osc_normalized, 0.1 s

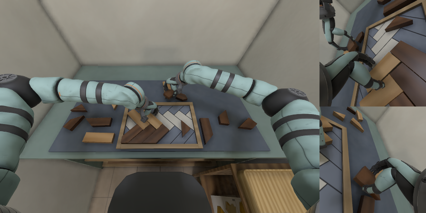R 577 -60 74, 1 -1 -100, 73 68 0, 39, tips 13 12 104, 20 64 105, 5 64 105. L 430 47 53, -12 16 -98, -69 70 20, 55, tips 12 -5 105, 20 -73 105, 6 -73 106. Base. Head 0 45. Camera 154 -1 513, 59 0 -81, 0 -100 0

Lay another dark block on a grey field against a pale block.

[-0.110, 0.131, -0.011, -0.002, -0.004, 0.011, 0.39, 0.000, 0.000, 0.000, 0.000, 0.000, 0.000, 0.000, 0.000, 0.000, 0.031, 0.135, 0.023, -0.020, -0.014, -0.005, -0.39, 0.000, 0.000, 0.000, 0.000, 0.000, 0.000, 0.000, 0.000, 0.000, 0.000, 0.000, 0.000, 0.000, 0.000]
